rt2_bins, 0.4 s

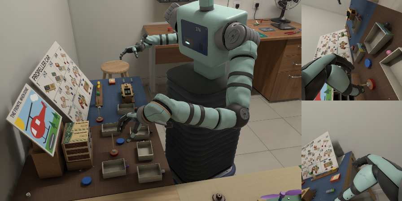R 244 -421 91, 55 78 -30, 80 -59 -5, 81, tips 13 -10 103, 18 89 104, 3 90 105. L 578 217 77, 55 -7 -83, 0 100 -8, 46, tips 13 -10 105, 18 -68 105, 4 -69 105. Base. Camera 843 856 637, -43 -74 -52, -86 51 -1

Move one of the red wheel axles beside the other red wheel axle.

0 128 128 128 128 128 128 0 128 128 128 128 128 128 128 128 128 133 127 122 128 121 120 108 128 128 128 128 128 128 128 128 128 128 128 128
